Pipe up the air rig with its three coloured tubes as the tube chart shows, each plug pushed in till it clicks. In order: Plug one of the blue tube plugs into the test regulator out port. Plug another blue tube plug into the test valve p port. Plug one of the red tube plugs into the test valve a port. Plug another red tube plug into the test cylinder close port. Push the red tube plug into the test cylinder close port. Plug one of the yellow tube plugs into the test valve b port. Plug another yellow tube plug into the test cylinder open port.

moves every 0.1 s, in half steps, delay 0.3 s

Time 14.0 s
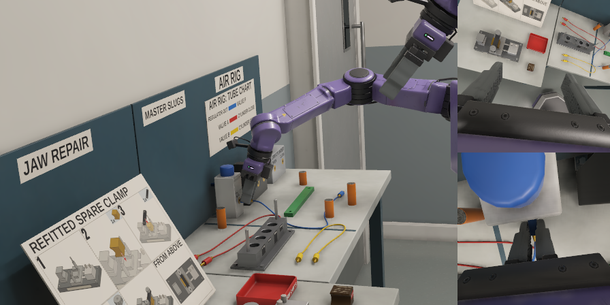C513 R496649734469594512535500594012e584580767 L563549563443579523527492596094e642573539

R479500511502500507500
R492500504
R500502500
R507500498
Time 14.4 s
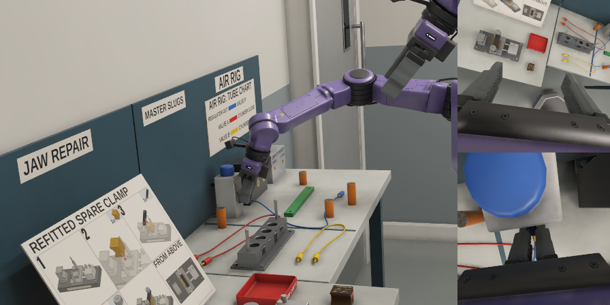C513 R496649734470595512535500594012e584581766 L563549563443579523527492596094e642573539

R507500498500500503500
hold
hold
R504500501500500500518
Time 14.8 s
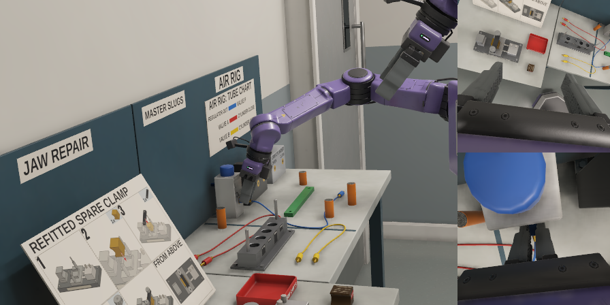C513 R495650734467594513535500594012e585580768 L561549564443579523527492596094e641572539

R502498501
R502490501
R506478499500502500500
R526464502500514500500
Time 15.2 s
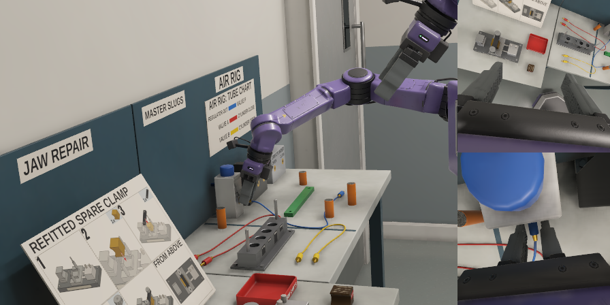C513 R496650734467594512535500594030e585580769 L561549564443579523527492596094e641573539

R553456510498528499500
R581466522498550499500e531472539
R602484535500568497500e536482545
R611500542501580498500
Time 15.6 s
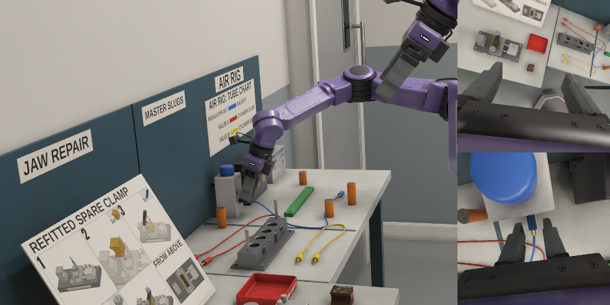C513 R498646735468594514539500592030e586578769 L561549564443579523527492596094e642573539

R613508546501584498500
R614510545498586499500
R617512544500588497500
R618514543500588497500
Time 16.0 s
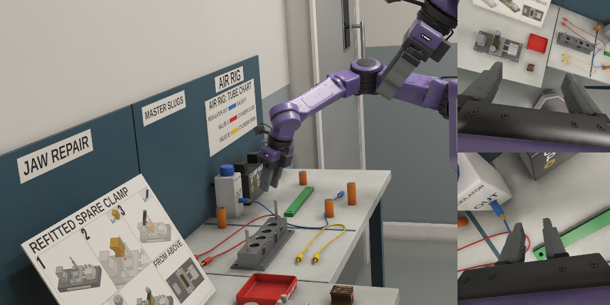C513 R515643740475594525572500570030e592574777 L561549564443579523527492596094e642572539

R618516543500586497500
R618518540500586497500
R618520540500586497500
R615520537501584498500
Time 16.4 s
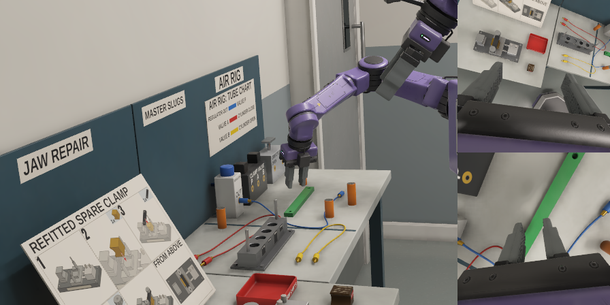C513 R535645748491594533597501525030e599574784 L561549564443579523527492596094e642572539

R609520535501580498500
R588516527500564500500
R561512519500546497500
R533506510
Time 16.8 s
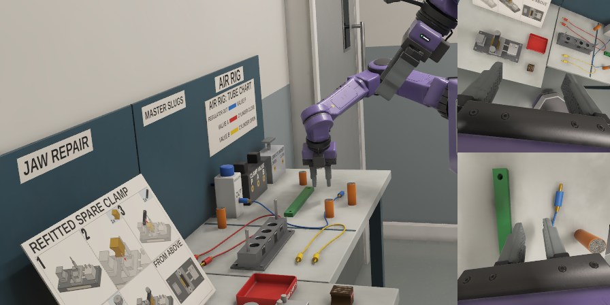C513 R555648754508594533597501475030e609577792 L561549564443579523527492596094e642572539

R515502504500510497500
hold
R502500501500502500500
hold
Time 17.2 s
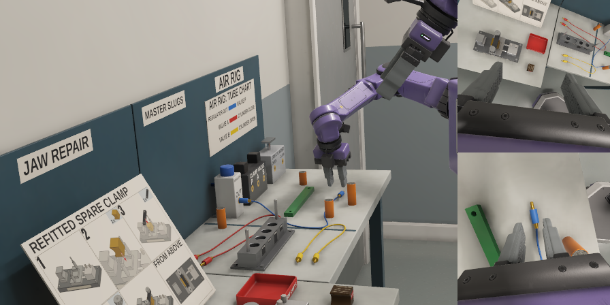C513 R565650757516594529587500451030e616581797 L561549564443579523527492596094e642572539

hold
R502512504500498500500
R504526508500496500500
R507542513500494500500
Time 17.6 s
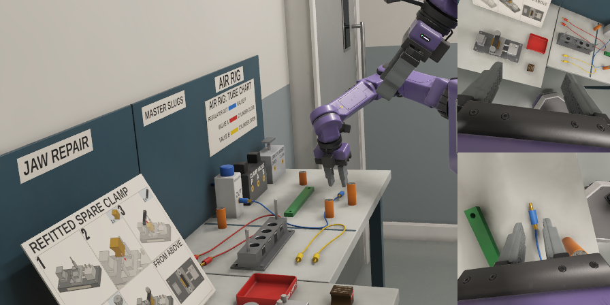C513 R566650758517594529587500450030e617581798 L561549564443579523527492596094e642572539

R507548513
R506542512500496500500
R505528506
R500514503
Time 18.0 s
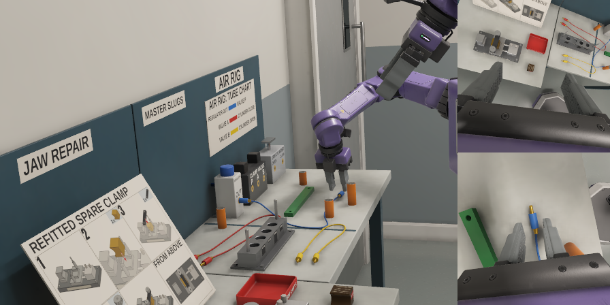C513 R566654759516594530588500452030e617582798 L561549564443579523527492596094e642572539

R500506500
hold
hold
hold
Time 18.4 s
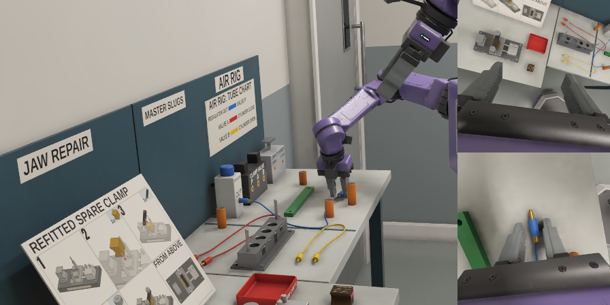C513 R567659760516594530589500453030e618584798 L561549564443579523527492596094e642572539

R500502500500500500470
hold
hold
hold
R500496500
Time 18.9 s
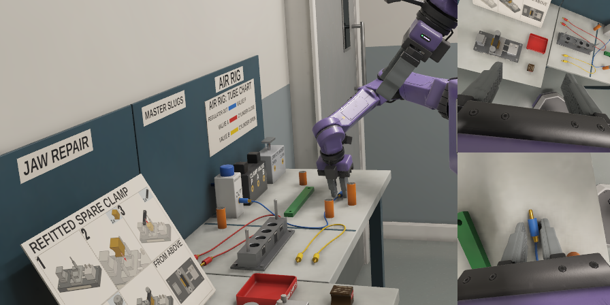C513 R567659760516594530589500454013e618584798 L561549564443579523527492596094e642572539

R500486500
R494464501500496500500
R484438501500486500500
R466432499500468500500
R443444499500446500500
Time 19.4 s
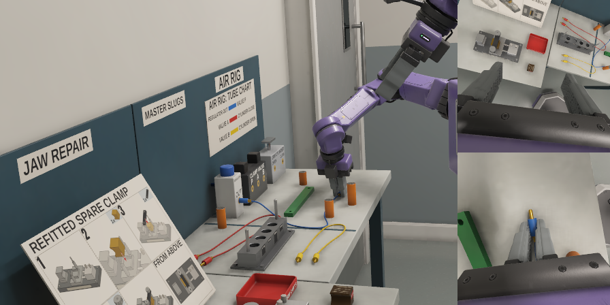C513 R567658760516594530589500454012e618584798 L561549564443579523527492596094e642572539

R423462499500428500500
R410474499500418500500
R408480498502416501500
R410484496502416501500
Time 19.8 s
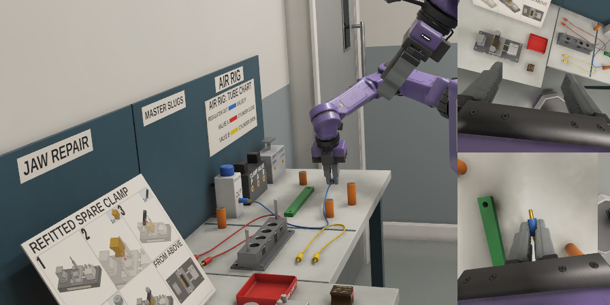C513 R560647760509594532597500474012e617580798 L561549564443579523527492596094e642572539

R410488496500414503500
R411494495499414502500
R411500495499414502500
R409506494499416502500
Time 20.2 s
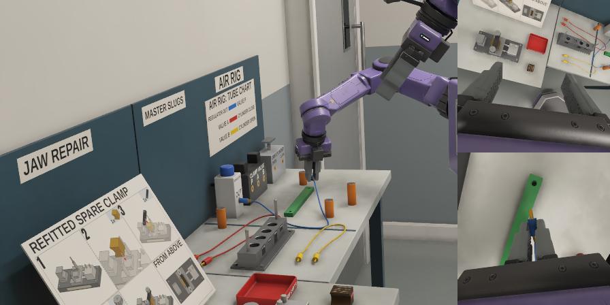C513 R544644760493594533597499524012e612576794 L561549564443579523527492596094e642572539

R412512493499416502500
R415512493499418502500
R428512493499430502500
R446508494499446502500
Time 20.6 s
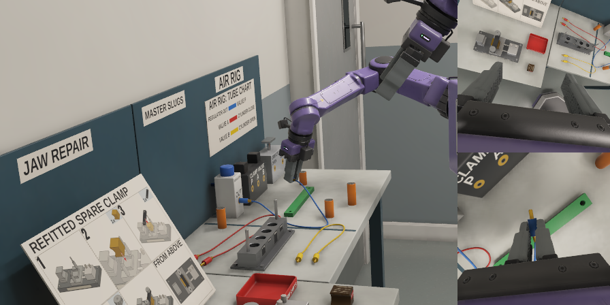C513 R529644759478594525572499569012e609575792 L561549564443579523527492596094e642572539

R467506497499466502500
hold
hold
hold
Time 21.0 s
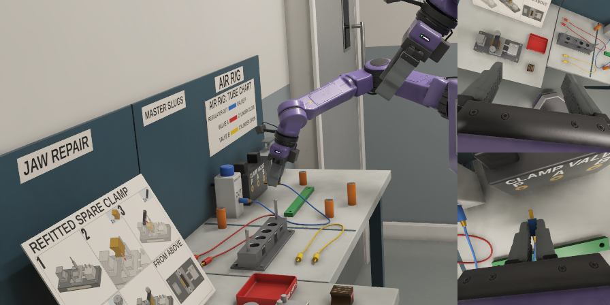C513 R517646758470594513540500592012e606576790 L561549564443579523527492596094e642572539

R500500500
hold
R494504501
R488512503
R477518507502500501500
R467520510
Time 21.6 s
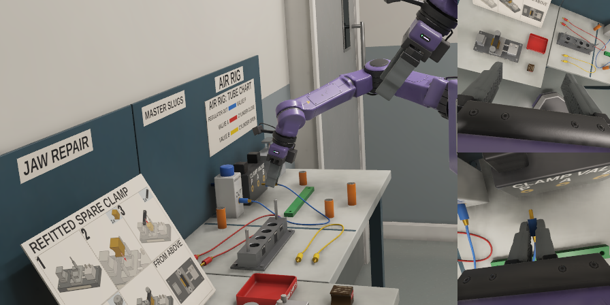C513 R516646758469594512536500593012e605577790 L561549564443579523527492596094e642572539

R465516513
R466508512
R472502511
R474498511500500503500
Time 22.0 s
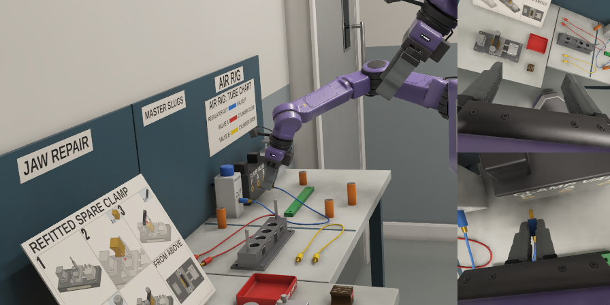C513 R512649759469594512536500593012e603578788 L561549564443579523527492596094e642572539

R472500514
R468500516
R466500515502500504500
R462500516502500507500
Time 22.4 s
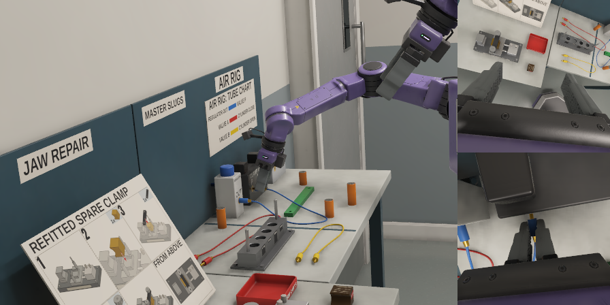C513 R508650761469594512536500593012e599578786 L561549564443579523527492596094e642572539

R465500516
hold
R476500512
R486500505501500506500
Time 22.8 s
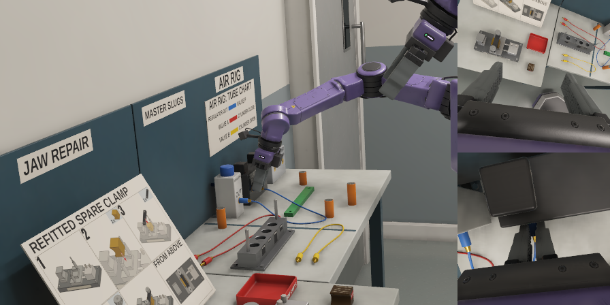C513 R506649761470595512536500593012e597579784 L563549563443579523527492596094e642572539

R496500502
R504500498
R508500496
hold
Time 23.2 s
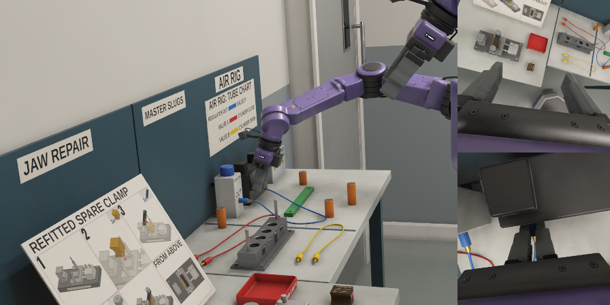C513 R506649761470595512536500593012e597579784 L562549563443579523527492596094e642572539

hold
hold
R504500498501500498518
R500498500
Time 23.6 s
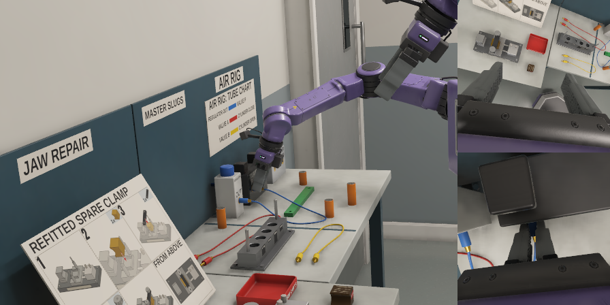C513 R506650761468594512536500593012e599578786 L561549564443579523527492596094e642572539

R503490500
R505478496500498500500
R510454480500492500500e510492507
R513430460500484500500e508482503
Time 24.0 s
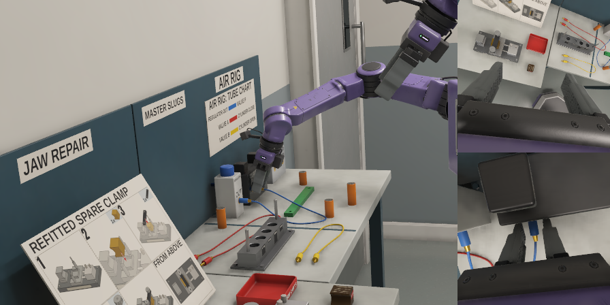C513 R506650761468594512536500593030e599578785 L561549564443579523527492596094e642572539

R507416428500472500500
R499418396500458500500
R491438370500446500500
R488460357500438500500
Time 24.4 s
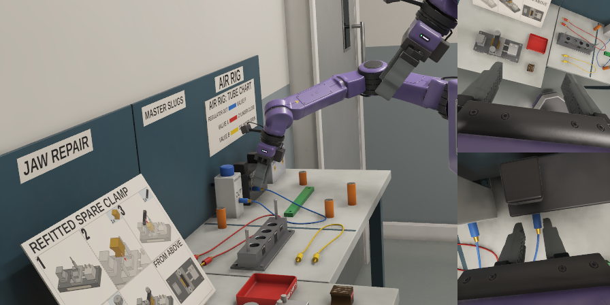C513 R507643758468594511532500595030e600577786 L561549564443579523527492596094e642572539

R488480350498436499500
R490490349498434499500
R489494346500434500500
R489498346500434500500
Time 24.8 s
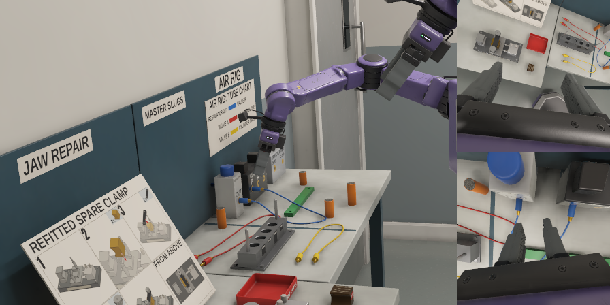C513 R506631738466594502503499600030e596572781 L561549563443579523527492596094e642572539

R490508349499434502500
R490520354497436500500
R494538367497442500500
R493552384499450502500
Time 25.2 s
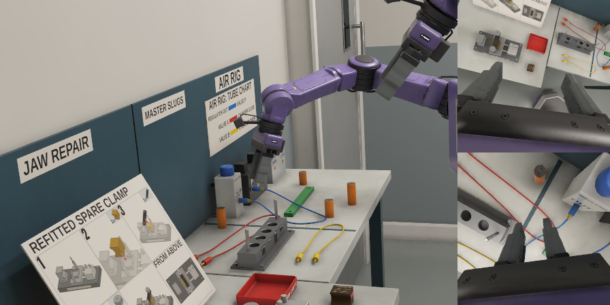C513 R504630711468594489464499593030e587571769 L561549564443579523527492596094e642572539

R496552414499462502500
R497542445499474502500
R498524473
hold
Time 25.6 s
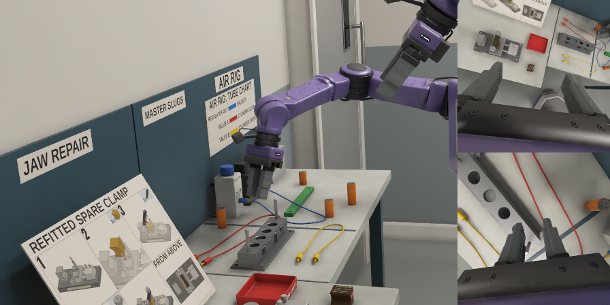C513 R503635687475594478433500574030e579575755 L561549564443579523527492596094e642572539

R498502499
hold
hold
B501500501
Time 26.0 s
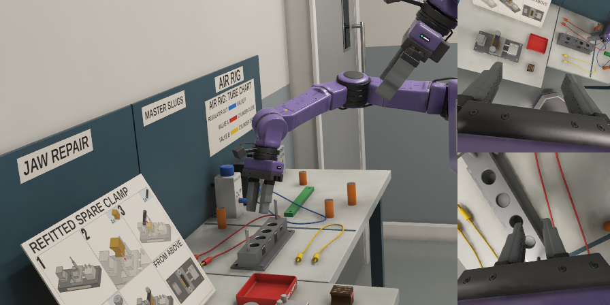C513 R503640680477594475425500566030e577579750 L561549564443579523527492596094e642572539

B509500506
B524500516
B540501522
R491508496 B549500523
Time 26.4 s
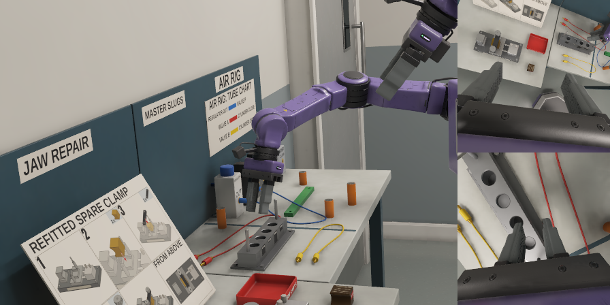C513 R502640679477594474425500566030e577579749 L561549563443579523527492596094e642572539

B552500525
B547500525
B536500520
R509492502 B519499510
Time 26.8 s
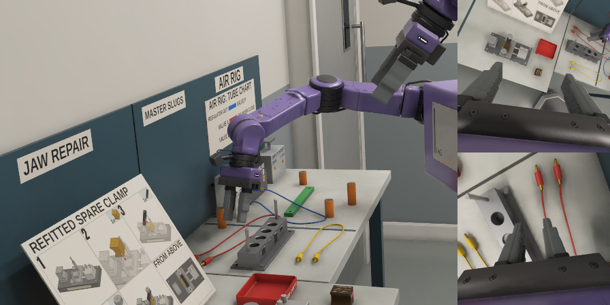C513 R485641663479594473420500559030e556579741 L554549553441579518518491598094e638572536

hold
hold
hold
hold
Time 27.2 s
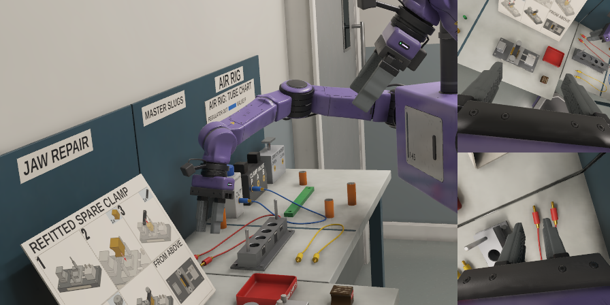C513 R472641652481594472417500555030e537579732 L546550545441579515513491599094e631572533

hold
hold
hold
hold
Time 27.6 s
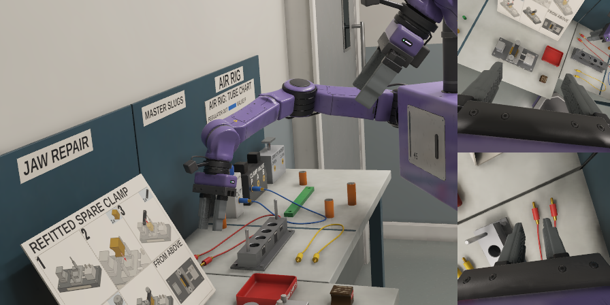C513 R473640654481594471417500555030e537579733 L548549547440579515513492599094e631572533

hold
hold
R498502499 B500500500
R498514499
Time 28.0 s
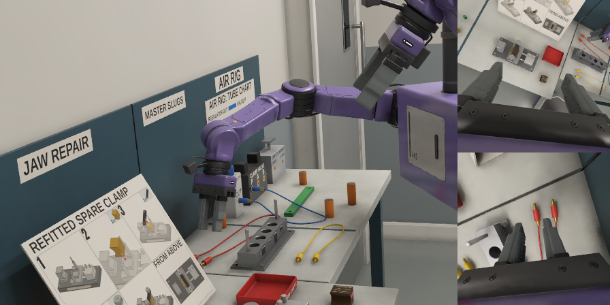C513 R473640653481594471417500555030e537579733 L548549546440579515513492599094e631572533

R497528498501498498500
R494554495504498498500
R490574493505496496500
R490582493
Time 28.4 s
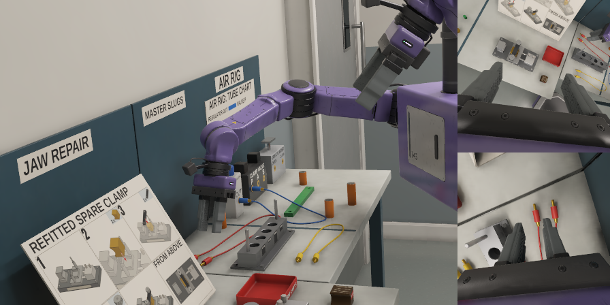C513 R473642653481594471416500555030e537579732 L548549546440579515513492599094e631572533

R492574494504498498500
R495552496
R497532498
R498514499
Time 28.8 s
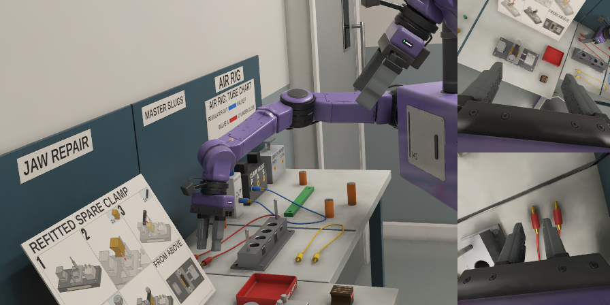C513 R471654652483595473415500553030e536585728 L548549546441579515513492599094e631572533

hold
hold
hold
R500504500500500500470
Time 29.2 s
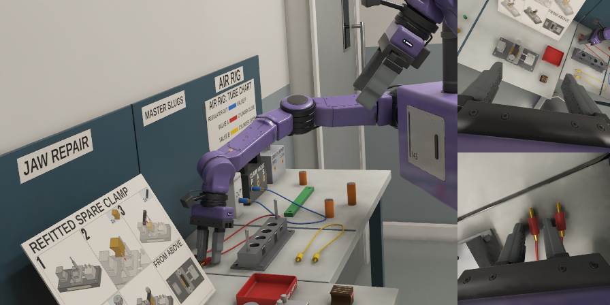C513 R471659651483595474415500553030e536588725 L548549546440579515513492599094e631572533

hold
hold
hold
R497502500
R497492500
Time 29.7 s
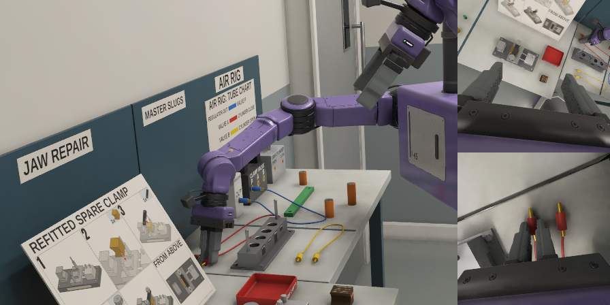C513 R471659651484595474415500553012e536589725 L548549546440579515513492599094e631572533

R498478503
R505452514500504500500
R513432533500510500500
R527428566500522500500
R542440597498532499500
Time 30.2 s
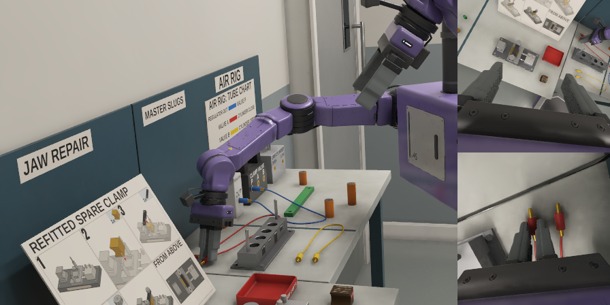C513 R471657651483595474415500553012e536588725 L547549546441579515513492599094e631572533

R552456620498540499500
R559470631500542497500
R564480630501544498500
R570488629501544498500
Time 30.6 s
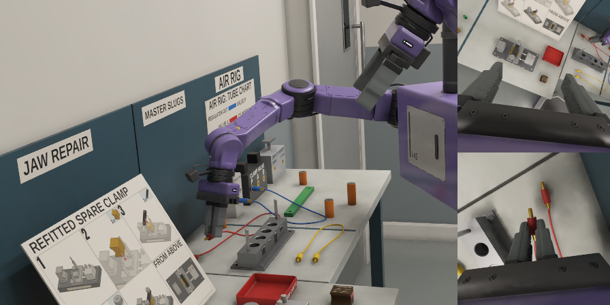C513 R476646663479595476424499565012e538580738 L548549546440579515513491599094e631572533

R573494629501546498500
R574500630501546498500
R573502629501546498500
R573502629501544498500
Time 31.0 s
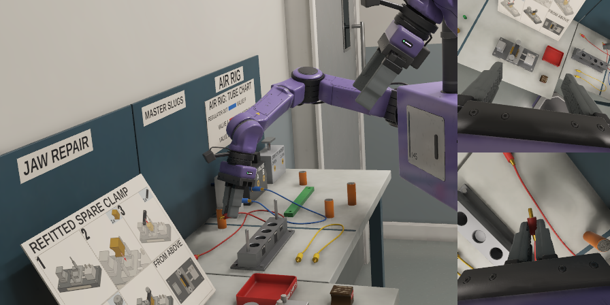C513 R487642685474595482443500582012e547574760 L548549546441579515513491599094e631572533

R570502629501544498500
R567502629501544498500
R562504630501546498500
R558506632501544498500
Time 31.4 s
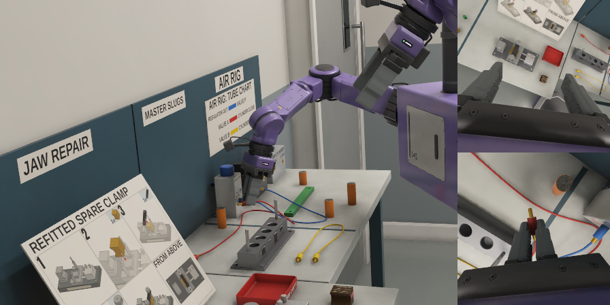C513 R499642708470595490467500594012e562576779 L548549546441579515513492599094e631572533

R552510633501544498500
R546510634501544498500
R542512633501544498500
R536512634501542498500e600562508
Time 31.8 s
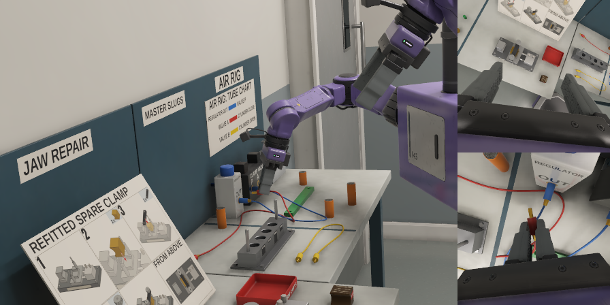C513 R510642730468595497493500600012e581585792 L548549546441579515513491599094e631572533

R533514631502540497500
R528512625502538497500
R522510600501530498500
R514508571501522498500
